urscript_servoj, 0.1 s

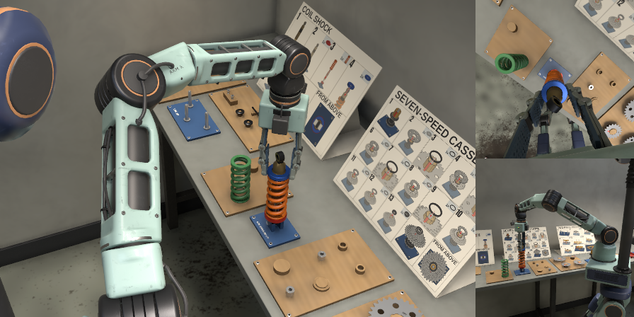R joints -35 58 -66 80 -127 -77 -43, 605 -11 191, 0 0 -100, 17 -99 0, 49. Torso joints 386. Base. Camera -369 -291 1053, 72 28 -64, 37 -93 1
servoj([-0.6131, 1.0060, -1.1599, 1.3925, -2.2187, -1.3354, -0.7440])
rq_move(164)
set_torso([0.386])
set_base([0.000, 0.000, 0.0000])

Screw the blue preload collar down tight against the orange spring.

servoj([-0.6344, 1.0576, -1.2372, 1.3875, -2.1512, -1.3762, -0.3019])
rq_move(184)
